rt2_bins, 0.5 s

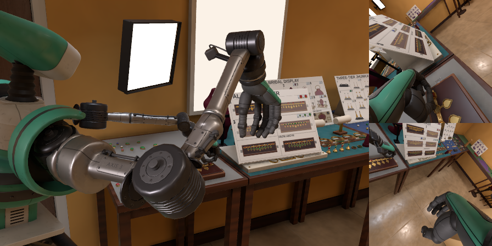R 419 -442 338, -19 0 -98, 98 0 -19, 36, tips 15 21 124, 21 72 125, 4 72 125, -12 73 122, -27 75 109. L 718 -69 31, 6 -3 -100, -94 34 -7, 0, tips 17 -41 106, 19 -50 107, 6 -44 71, -10 -40 64, -21 -39 57. Base. Camera -219 -862 600, 67 67 -31, 71 -70 2

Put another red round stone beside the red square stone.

0 128 128 128 128 128 128 159 128 128 128 128 128 128 128 128 128 128 128 128 128 128 128 124 140 139 128 128 123 229 126 150 138 123 103 138 128 128 129 128 128 130 128 128 130 128 128 128
